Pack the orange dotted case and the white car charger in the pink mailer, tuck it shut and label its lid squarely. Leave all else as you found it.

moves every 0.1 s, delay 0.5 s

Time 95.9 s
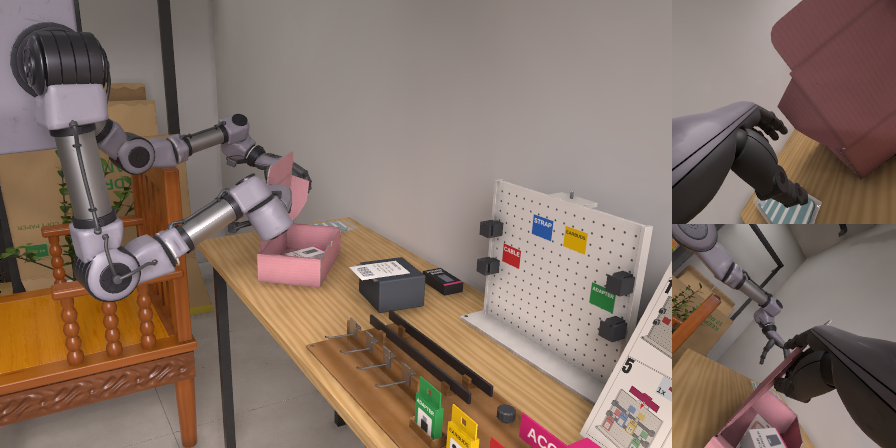C518 R459605589499569573492427568023t516543624i527612622m505548624r489551621l471552610e398600491 L465612660539591486414541529080t515501625i525406626m505406625r485405622l462407608e370574620

Ri499501499
Ri499501500
Ri499501499
Ri499501499
Ri498501499m500498499
Ri499502499
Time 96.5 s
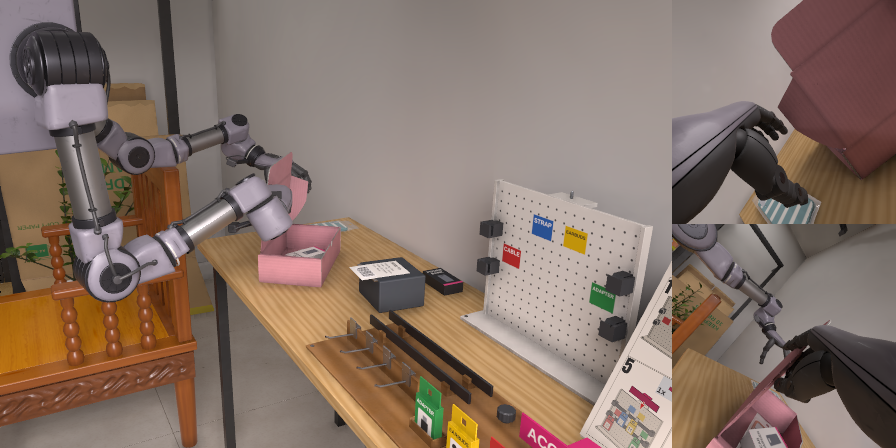C518 R459605588499569573492428568022t515543624i527611622m505548624r489551621l471552610e399600491 L465612660539591486414541529080t515501625i525406626m505406625r485405622l462407608e370574620

Ri499503499
Rt498492501i499494503m500498497r500495496l500498499
Rt497486500m500493494r501488493l502490496
Rt496479502m500494496r501488493l502489495
Rt495474501i500499500m500498499r501489492l502489495
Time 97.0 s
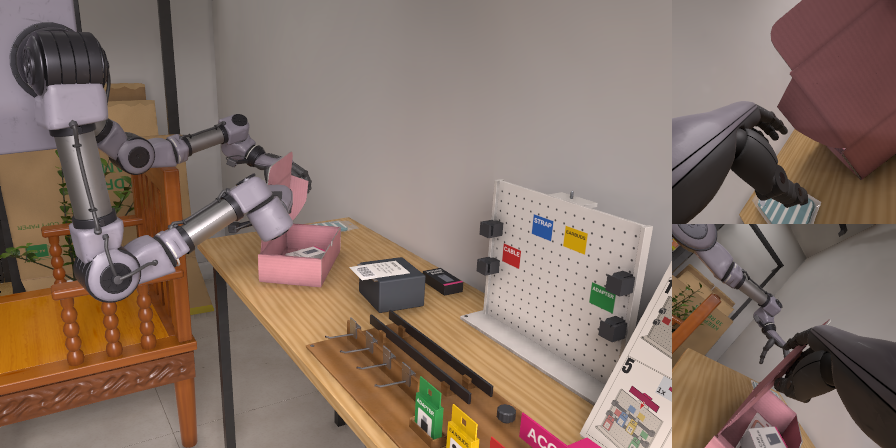C518 R459605588499569573492427568022t516543624i527611622m505549625r489551621l471552610e399600491 L465612660539591486414541529080t515501625i525406626m505406625r485405622l462407608e370574620

Rt495472500i500502500m500503503r501489491l502490494
Rt496478498r501490491l502491494
Ri500501500m500502501r501490490l501493495
Rt499495499i500497501r500493491l501495496
Rr500495493l501497496
Rr500498494
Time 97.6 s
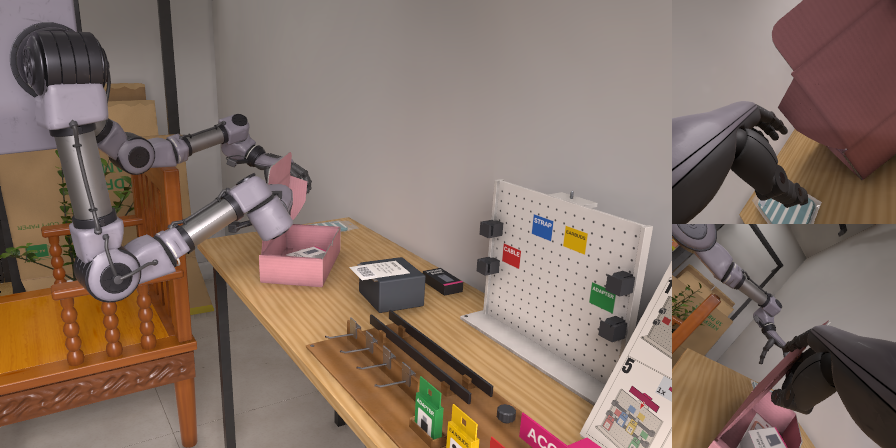C518 R459605589499569573492427568037t512523625i526606624m505543620r490538613l473541605e399600491 L465612660539591486414541529080t515501625i525406626m505406625r485405622l462407608e370574620

Ri500501500m500501501r500499495l500499497
Ri500501500r500499496l500498497
Ri500499500m500501501r500499495l500498497
R500500500500500499500r500499495l500498496
R502499500499499496500m500502501
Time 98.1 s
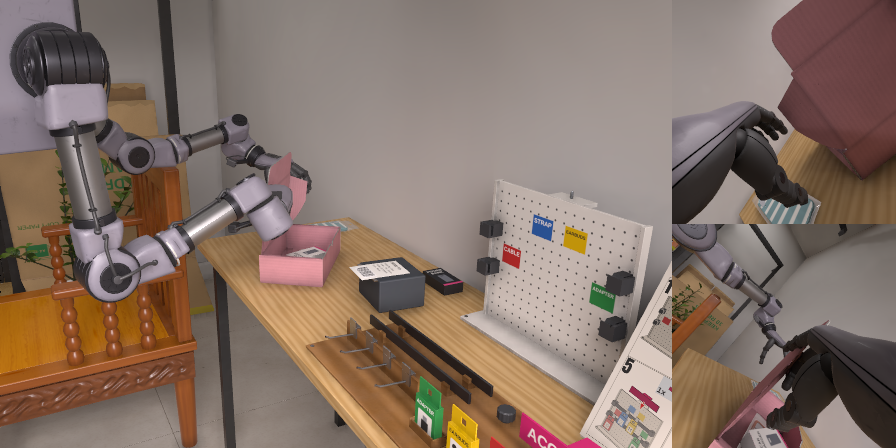C518 R459605588499569573492428568060t508502624i526607624m505545622r491524599l475530597e399600491 L465612660539591486414541529080t515501625i525406626m505406625r485405622l462407608e370574620

R504498500499498492500i500503499r500500496l500499497
R506497500498498487500i500506498r500500496l500499497
R507496500498498484500i500507497r500500496l500499497
R507495500498497483500i500503499m500499500r500501496l500499497
R508496500498497484500i499500500m500499500r500501496l500499496
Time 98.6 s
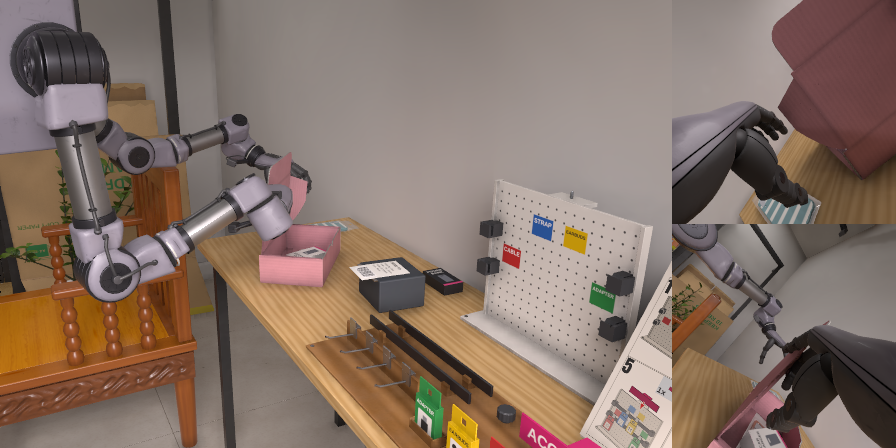C518 R459605588500569573491428568059t508501624i526605625m505546623r491522590l476527591e399600491 L465612660539591486414541529080t515501625i525406626m505406625r485405622l462407608e370574620

R507496499498497485500i499501499m500501500r500501496
R505497498498498487500i499500500r500501496l500499497
R502498494499499492500r500501496l500500496
R499500489i499501500m500501500r500501496
R497501485i499500500r500501496l500500497
